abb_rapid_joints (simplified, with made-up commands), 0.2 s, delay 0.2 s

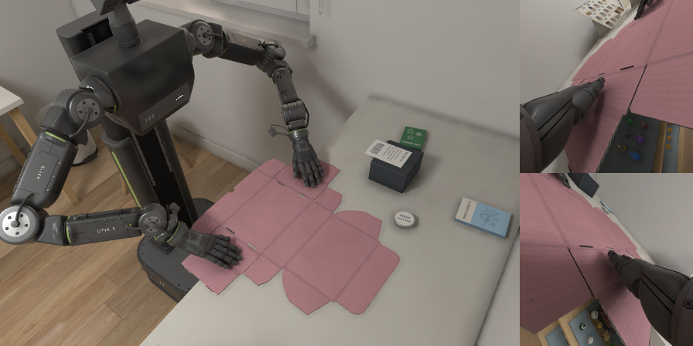R joints 15 64 -48 123 22 -41 41, 436 -207 777, 15 7 -99, 90 41 17, 25, tips 46 87 63, 22 120 82, 2 129 85, -15 121 83, -34 103 71. L joints 23 58 -49 112 49 -37 7, 472 188 775, 13 -10 -99, -76 63 -17, 26, tips 46 -87 62, 23 -121 81, 5 -130 84, -15 -122 81, -34 -103 72. Torso joints 683. Base. Camera 954 -532 1665, -48 52 -71, 79 61 -9
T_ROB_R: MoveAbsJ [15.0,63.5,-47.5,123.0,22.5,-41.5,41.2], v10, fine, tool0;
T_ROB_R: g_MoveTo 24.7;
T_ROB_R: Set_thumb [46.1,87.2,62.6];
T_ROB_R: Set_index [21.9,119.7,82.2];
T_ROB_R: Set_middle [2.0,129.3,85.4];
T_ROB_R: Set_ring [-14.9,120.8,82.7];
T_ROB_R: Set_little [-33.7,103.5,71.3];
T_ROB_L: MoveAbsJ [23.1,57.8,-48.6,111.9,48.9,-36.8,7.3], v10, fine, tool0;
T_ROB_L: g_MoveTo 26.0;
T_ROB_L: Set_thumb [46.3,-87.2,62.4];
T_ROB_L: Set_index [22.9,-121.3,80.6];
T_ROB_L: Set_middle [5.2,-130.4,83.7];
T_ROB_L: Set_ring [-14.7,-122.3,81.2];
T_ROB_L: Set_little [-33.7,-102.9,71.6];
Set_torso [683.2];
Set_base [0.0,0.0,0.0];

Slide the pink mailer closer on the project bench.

T_ROB_R: MoveAbsJ [16.0,62.4,-48.5,123.1,23.6,-44.1,40.3], v30, fine, tool0;
T_ROB_R: g_MoveTo 21.2;
T_ROB_R: Set_thumb [46.9,87.2,62.2];
T_ROB_R: Set_index [22.9,118.4,83.5];
T_ROB_R: Set_middle [8.0,124.4,89.3];
T_ROB_R: Set_ring [-14.3,119.8,83.8];
T_ROB_R: Set_little [-33.9,103.8,71.1];
T_ROB_L: MoveAbsJ [23.9,58.1,-49.2,111.2,50.7,-37.9,6.3], v20, fine, tool0;
T_ROB_L: g_MoveTo 11.0;
T_ROB_L: Set_thumb [46.8,-87.4,62.5];
T_ROB_L: Set_index [22.6,-120.7,81.3];
T_ROB_L: Set_middle [3.1,-116.9,96.7];
T_ROB_L: Set_ring [-15.5,-121.1,82.7];
T_ROB_L: Set_little [-33.8,-102.8,71.4];
Set_base [0.0,0.1,0.0];
